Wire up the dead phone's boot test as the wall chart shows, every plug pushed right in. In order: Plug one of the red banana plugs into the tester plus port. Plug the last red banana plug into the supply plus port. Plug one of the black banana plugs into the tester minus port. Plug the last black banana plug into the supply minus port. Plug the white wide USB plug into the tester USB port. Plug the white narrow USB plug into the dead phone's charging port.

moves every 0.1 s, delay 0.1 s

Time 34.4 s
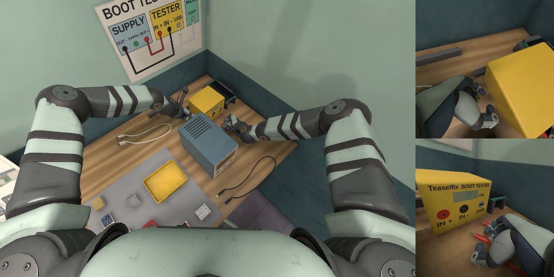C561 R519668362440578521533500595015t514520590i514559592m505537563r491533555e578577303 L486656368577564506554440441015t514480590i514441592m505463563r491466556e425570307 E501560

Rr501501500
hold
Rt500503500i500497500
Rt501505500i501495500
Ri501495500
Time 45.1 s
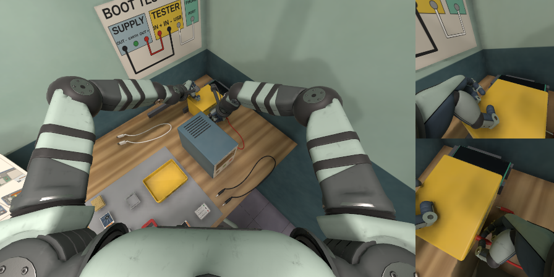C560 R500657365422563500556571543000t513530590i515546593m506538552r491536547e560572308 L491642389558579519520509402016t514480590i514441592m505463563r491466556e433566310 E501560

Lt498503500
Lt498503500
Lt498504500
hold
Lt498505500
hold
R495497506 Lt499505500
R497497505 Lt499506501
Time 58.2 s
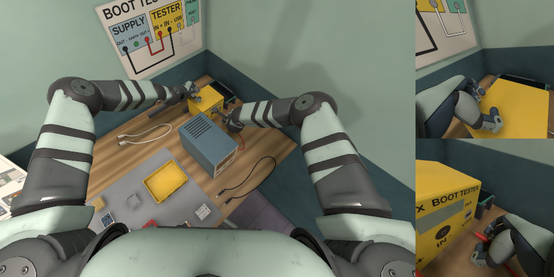C561 R522668373457585532566505575014t514521591i514558591m505536562r492534555e560575307 L492643389558579519520509402023t518488590i514442591m505463562r491466555e433567309 E501560

hold
Ri500495500
Ri500496501
Rt500501500i500496501
Rt500502500i500496501 Lt498502500
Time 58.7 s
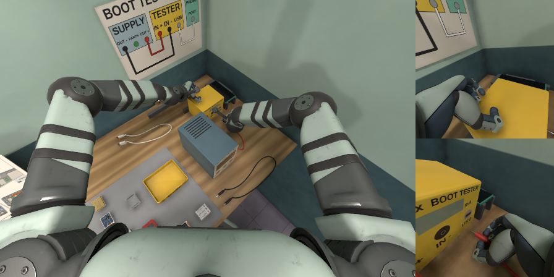C561 R522668373458585532566505575006t514526591i515552591m505536562r492534555e560576307 L492643389558579519520509402023t518488590i514442591m505463562r491466555e433567309 E501560

Rt500503500i500495500
Rt500503500i500495500
Rt500504500i500495500
Rt500500499i500499499
Rt501503498i501497498m500500499r500500499
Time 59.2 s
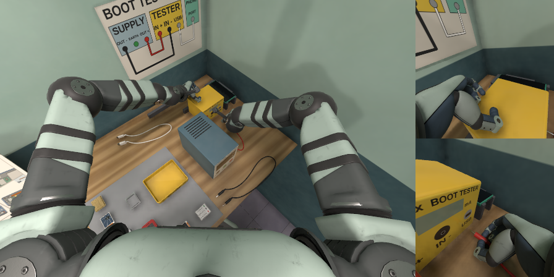C561 R522668373458585532566505575001t514528591i515547592m506536562r492534555e560576307 L492643389558579519520509402023t518488590i514442591m505463562r491466555e433567309 E501560

Rt501506496i501494496m500500497r500500497
Rt501507496i501493496 Lt499502500
Rt501506498i501495498m500500497
Rt500503499i500497499m500500497r500500498
R500498499i501496499r500500498
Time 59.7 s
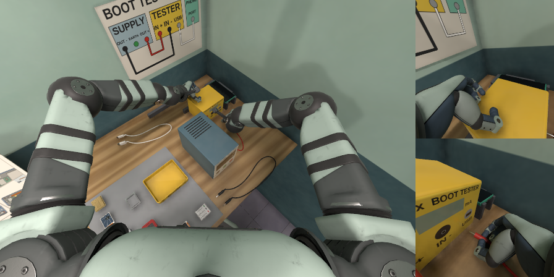C561 R522669373457585531566505575000t515529589i516546591m506536559r492534553e560576307 L492643389558579519520509402023t518488590i514442591m505463562r491466555e433567309 E501560

R500495499t501505498i501495498m500500497r500500498
R500490499t501504499r500500498
R502485496499500500500t501503499i501496498m500500497r500500498
R505481491497500501500r500501498 Lt499502500
R509478483493501503500m500501498
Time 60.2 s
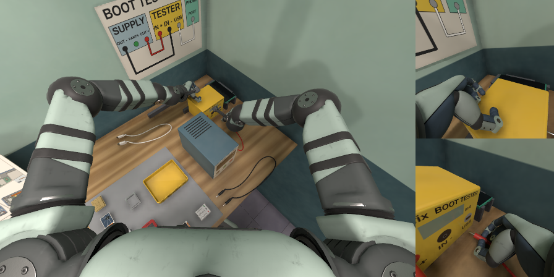C561 R522665372457585531566506575000t515529590i516546592m506537555r492534550e562573307 L492643389558579519520508402023t518488590i514442591m505463562r491466555e433566309 E501560

R513478475489502505500t500505499i500495498
R516480466486502506500t500505498r500501499
R519483459483502508500t501506498i501494497e538482488
R520486453482503510500t501507497i501493496
R520491451483503512500t502508496i502492495r500501499
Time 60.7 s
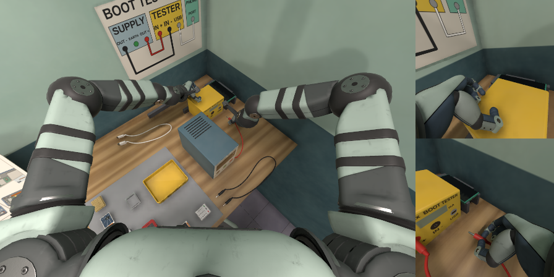C561 R529654357450585515566527570000t514529590i516546592m506537553r492536548e576560303 L492642389558579519520509402023t518488590i514442591m505463562r491466555e433566309 E501560

R517495449485503515500t501509496
R515500448486503517500t502510495i502491494
R512503447488502517500
R508506446489502518500
R503509447489501519500
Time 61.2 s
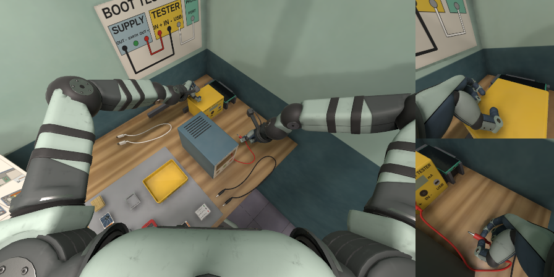C561 R536652330429570497558560555000t514529590i516545592m506537553r492537547e601558290 L491642389558579519520509402023t518488590i514442591m505463562r491466555e433566309 E501560

R498510449490501518500t501507497i501494496 Lt500502500
R495511455491500516500t501504498i501496497
R494510461493500513500e518521478
R495508471495500510500
R496505481497500506500r500499500
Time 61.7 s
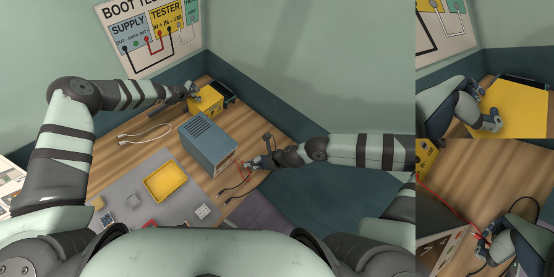C561 R535656306411545489537583542000t515529590i516546592m506537553r492537547e616569275 L491642389558579519520508402023t518488590i514442591m505463562r491466555e433566309 E501560

R498503489498499503500
R498501494
hold
R499500499
hold
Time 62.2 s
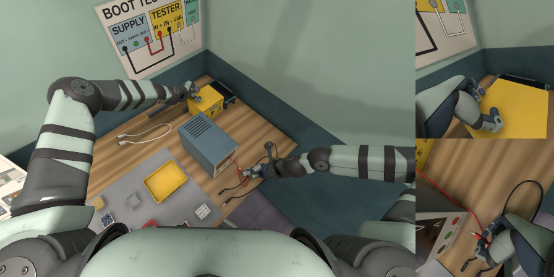C561 R534658300409539487531586540000t515529590i516546591m506537553r492536547e618572272 L491642389558579519520509402023t518488590i514442591m505463562r491466555e433567309 E501560

hold
Lt499502500
hold
hold
hold
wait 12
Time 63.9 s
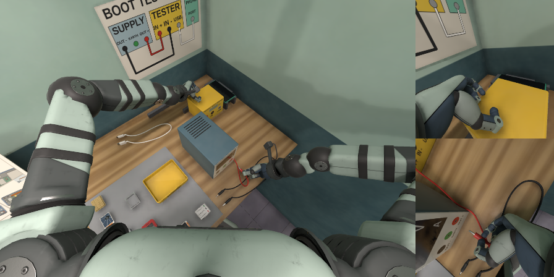C561 R534658300409539487531586540000t515529590i516546591m506537553r492536547e617572272 L491642389558579519520509402023t518488590i514442591m505463562r491466555e433567309 E501560

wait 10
Lt499502499
hold
hold
hold
hold
Lt499502500
hold
hold
hold
hold
hold
R497499503498499498500
R494498507496497496500
R491497512494496494500
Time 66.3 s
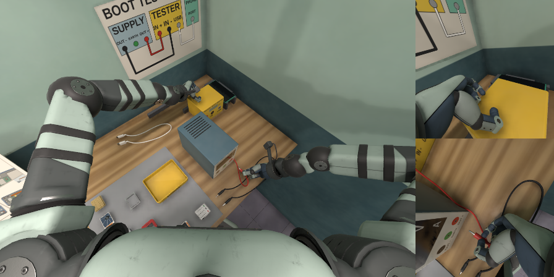C561 R533658300409540486532586539000t515529590i516546591m506537553r492536547e617572273 L491642389558579519520509402023t518488590i514442591m505463562r491466555e433567309 E501560

R489497513493495494500
R490498512495496495500
R492499508
R494499505
R496499503
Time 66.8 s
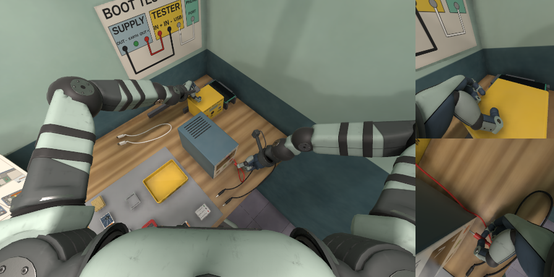C561 R529657306414545476537587533000t515529590i516546591m506537553r492536547e608567284 L492642389558579519520508402024t518489590i514442591m505463562r491466555e433566309 E501560

R497500503
R497500502
hold
Rt501505498i501495498
Rt501506498
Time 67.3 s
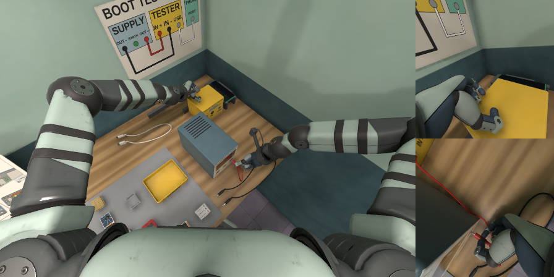C561 R527657307414545476536587533000t515529590i516546591m506537553r492536547e606567286 L491642389558579519520509402023t518489591i514442591m505463562r491466555e433566309 E501560

Rt501507497i501493497
Rt501508497i501492496
Rt502509496i502491495
Rt502510495i502491494r500501500
hold
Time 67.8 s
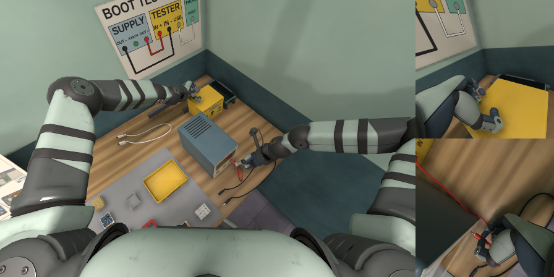C561 R527657308414545476536587534000t514529591i516545592m506537553r492536547e606567286 L491642389558579519520509402023t518489591i514442591m505463562r491466555e433566309 E501560

hold
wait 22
L500503498
L500504498
L500505497
L500506497
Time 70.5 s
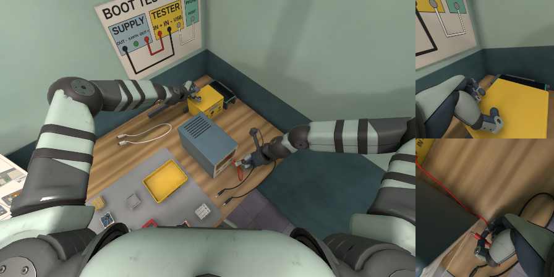C560 R527657308414545476536587534000t515529590i516546592m506537553r492537547e606567286 L491642389558579519520509402023t518489590i514442591m505463562r491466555e433567310 E501560

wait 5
Lt497501500
hold
Rt502513494i503488491
R498499501t503520488i504482485r500499501
R497499502t504523485i506479482r500499500
R496499504t503522486i505480483 Lt497502500
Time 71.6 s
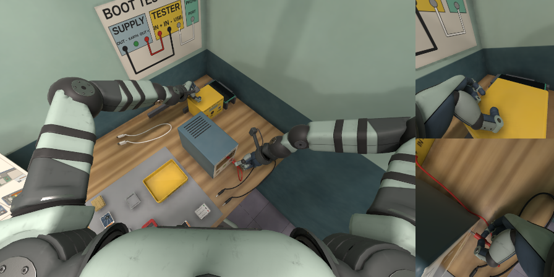C560 R527657308414545476536587534000t515530590i516546592m506537553r492536547e606567287 L491643389559579519520508402023t519488590i514442591m505463562r491466555e433567310 E501560

R495499506t504523484i506478481
R494499506
R493498507i506478480r500501500 Lt497502500
R493497508 Lt497502500
R492497508
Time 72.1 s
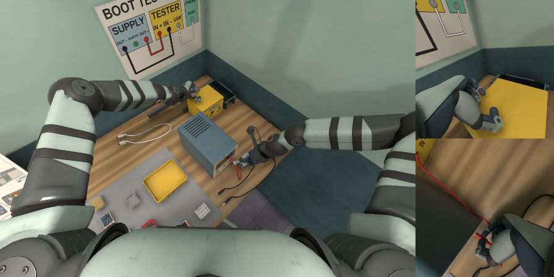C560 R525657310414545476537587533000t514530590i515546592m506537553r492536547e604567289 L491642389558579519520509402023t518488590i514442591m505463562r491466555e432567310 E501560

R493497507
R493496508
hold
hold
R494497505
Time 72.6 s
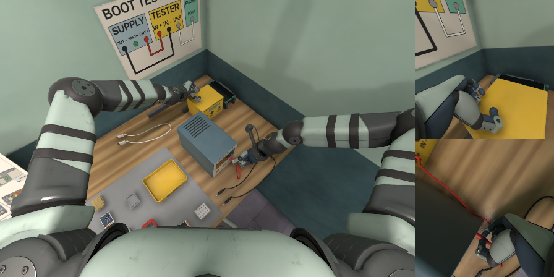C560 R525657311414546476537587533000t513531590i515546592m506537553r492537547e602567290 L491642389559579519520508402023t518488590i514442591m505463562r491466555e432567310 E501560

hold
hold
hold
Lt498502500
hold
hold
Rt506522486
hold
hold
Lt499502500
hold
hold
hold
hold
Lt498502500
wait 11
R496497503
R498498501
R500499498 Lt497502500
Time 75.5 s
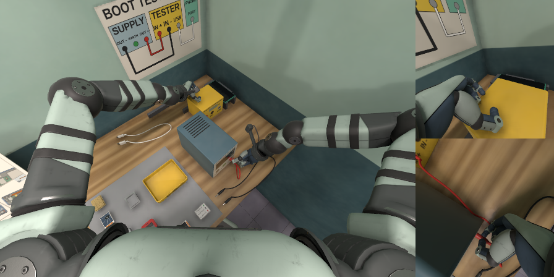C560 R525657311414546476537587533000t513531590i515546593m506537553r492537547e602567290 L491642389559579519520508402023t519488590i514442591m505463562r491466555e432567310 E501560

R502500497
R502500497
hold
hold
hold
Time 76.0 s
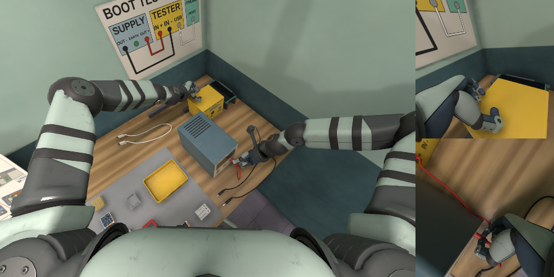C561 R526657310414545476536587534000t515531591i515546593m506537553r492537547e604567288 L492642389559579519520508402023t519489590i514442591m505463562r491466555e433567309 E501560

Lt496501500
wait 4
Rt504517490i505482485
Rt501506497i501493496
R501499499t500499500i500500501
Ri500501500
R500500499t500499500i500501500
R500500500t500499500i500501499
R504497501t500497499i500503499
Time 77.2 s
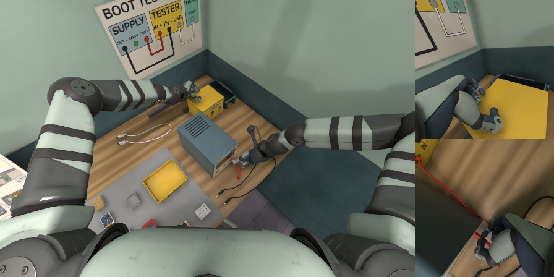C560 R526657310414545476536587534001t515529591i515548593m506537553r492537547e604567288 L492642389559579519520508402023t518488590i514442591m505463562r491466555e433567309 E501560

R510495501t499493499i499508499m500499503r500499502
R517493498t499492499i499509499m500500505r500498505
R520492496t499495500m500500505r500498505
R518493495m500500505r500498506
R514496496t500501500m500500504
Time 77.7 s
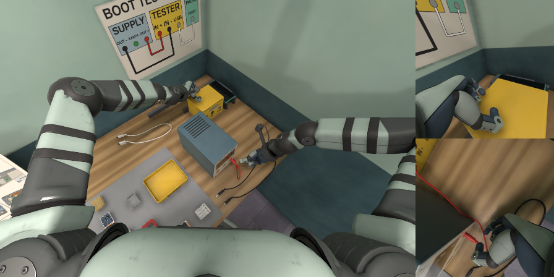C560 R533654310414545476536587534013t514521590i514557592m506537558r492535552e608565284 L492642389559579519520508402023t518488590i514442591m505463562r491466555e433567310 E501560

R508498497m500500504
Ri500499500
Rr500500501
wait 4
R499500501
hold
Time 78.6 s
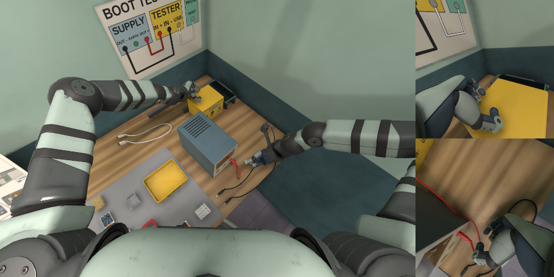C560 R536653309414545476536587534011t514523590i514556591m506537562r492534555e611564281 L492642389559579519520508402023t518488590i514442591m505463562r491466555e433567310 E501560

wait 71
Lt498502500
hold
hold
hold
Lt497501500
hold
hold
hold
hold
hold
hold
hold
hold
hold
Lt496501500
hold
hold
hold
hold
hold
hold
hold
hold
hold
hold
hold
hold
hold
hold
hold
hold
hold
hold
hold
hold
hold
hold
hold
hold
hold
hold
hold
Lt497502500
hold
hold
hold
hold
hold
hold
hold
hold
hold
hold
hold
hold
hold
hold
hold
hold
hold
hold
hold
hold
hold
hold
hold
hold
hold
hold
hold
hold
hold
hold
hold
hold
hold
hold
hold
hold
hold
hold
hold
hold
hold
hold
hold
hold
hold
hold
hold
hold
hold
hold
hold
hold
Lt498501500
hold
hold
hold
hold
hold
Lt497502500
hold
hold
hold
hold
hold
hold
hold
Lt496501500
hold
hold
hold
hold
hold
hold
hold
hold
hold
hold
hold
hold
hold
hold
hold
hold
hold
hold
hold
hold
hold
hold
hold
hold
hold
hold
hold
hold
hold
hold
hold
hold
hold
hold
hold
hold
hold
hold
Lt497502500
hold
R499500499501499500500t500497500i500503500
R499499498502498500500
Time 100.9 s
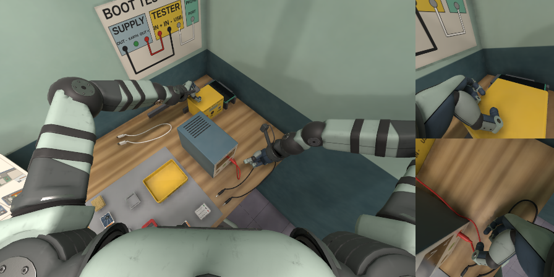C560 R536653309414545476536587534011t514523590i514556591m506537562r492534555e611564281 L492642389559579519520508402023t518488590i514442591m505463562r491466555e433567310 E501560

R500499497504496500500i500502500
R501498495507492500500
R501497493510488500500
R500496491513484500500e506502492
R499496490516481500500
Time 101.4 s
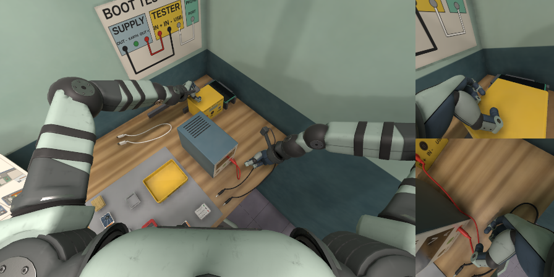C560 R536653307417548471532583546016t514520590i514559592m506537562r492534555e612564279 L492642389559579519520508402023t518488590i514442591m505463562r491466555e433567310 E501560

R499496488516480500500
R498495487517480500500
R497497486517480501500
R496498486516480502500
R494498485516479502500
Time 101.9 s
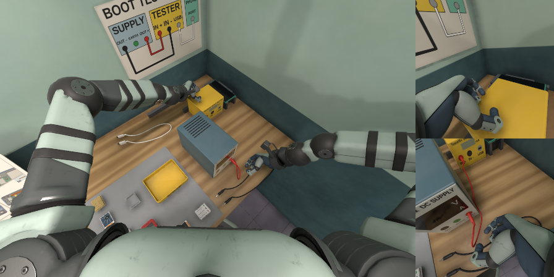C560 R536651300430559460509564576016t514520590i514559592m506537562r492534555e617564273 L492642389559579519520508402023t518488590i514442591m505463562r491466555e433567310 E501560

R492499485516479502500
R491499484516479502500
R492500484517480502500
R493501485518480502500
R493501484518480501500
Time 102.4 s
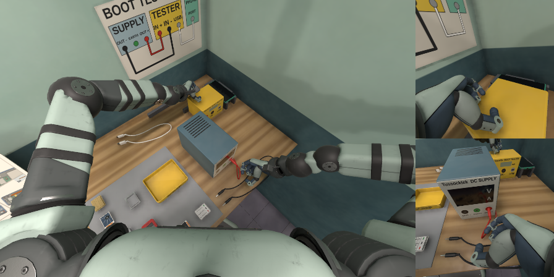C560 R533651292444569455476538589016t514520590i514559592m506537562r492534555e619567269 L492642389559579519520508402023t518488590i514442591m505463562r491466555e433567310 E501560

R494502484518481501500e506510491
R494503484518482502500
R494506485516485502500
R493508486513487501500
R493509488509491500500
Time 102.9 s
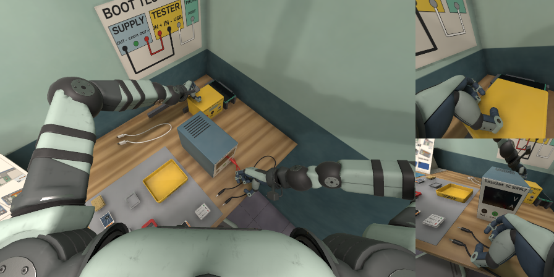C560 R530653285456582463446508584016t514520590i514559592m506537562r492534555e621572265 L491642389559579519520508402023t518488590i514442591m505463562r491466555e433567310 E501560

R493509491506494500500
R495508494503497501500
R497506497
R498503499
hold
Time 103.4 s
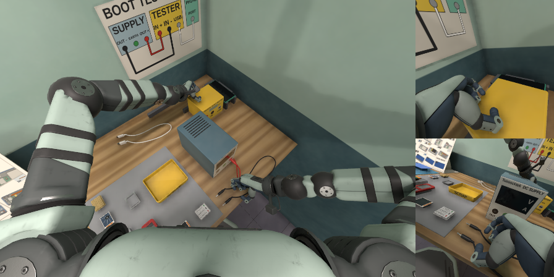C560 R527657281458585467438500578016t514520590i514559592m506537562r492534555e620576267 L492642389559579519520508402023t518488590i514442591m505463562r491466555e433567310 E501560

hold
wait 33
R497502498
R493506496
R489511493
R486514492
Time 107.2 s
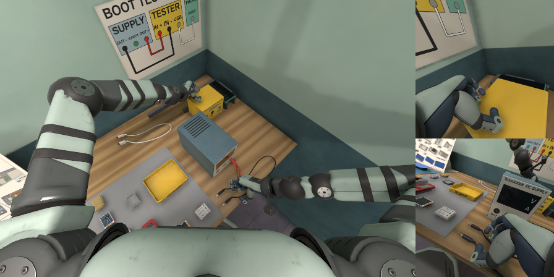C560 R526659280458585467438500578016t514520590i514559592m506537562r492534555e619578269 L491642389559579519520508402023t518488590i514442591m505463562r491466555e433567310 E501560

R486515492500500499500
R488514493
R493511495
R497509498
R499506499
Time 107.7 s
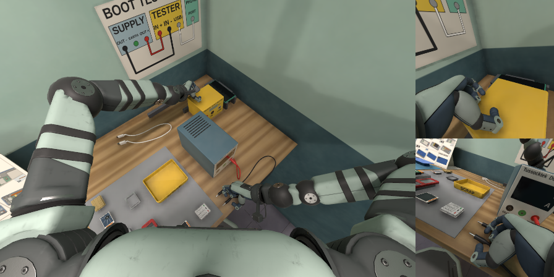C560 R520666277459585467438500578016t514520590i514559592m506537562r492534555e614585276 L492642389559579519520508402023t518488590i514442591m505463562r491466555e433567310 E501560

R499504499
hold
Lt498501499
hold
Rt500501501 Lt498501500
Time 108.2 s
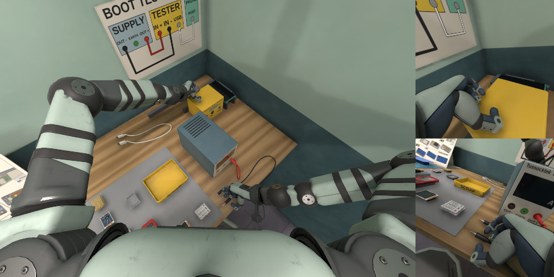C560 R520668277459585467438500578015t514520590i514558591m506537562r492534555e613587276 L492642389559579519520508402023t518488590i514442591m505463562r491466555e433567310 E501560

Ri499501501
hold
hold
Lt497502500
hold
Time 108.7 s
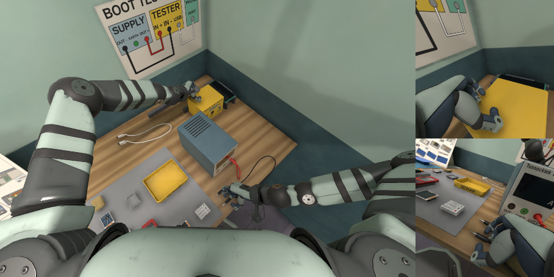C560 R520668277459585467438500578015t514520591i514558591m506537562r492534555e613587276 L492642389559579519520508402023t519488590i514442591m505463562r491466555e433567310 E501560

Rt499500500
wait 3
Ri499502501
Rt500503500i500498501 Lt496501500
Rt500505500i500495500
hold
R500501499i500495500
Rt500502500i501495500
hold
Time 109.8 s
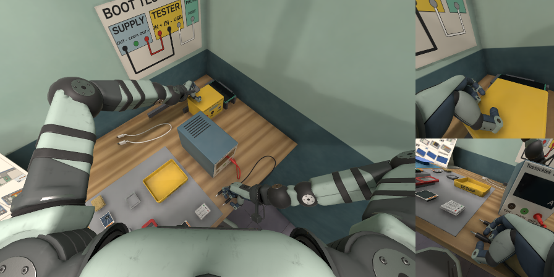C560 R520668277459585467438500578009t515524590i515554591m506537562r492534555e613587276 L492642389559579519520508402023t518488590i514442591m505463562r491466555e433567310 E501560

Rt500502500i501495500
Rt499503500i500495500
hold
Rt499503500i500495500
Rt500499500i500499500
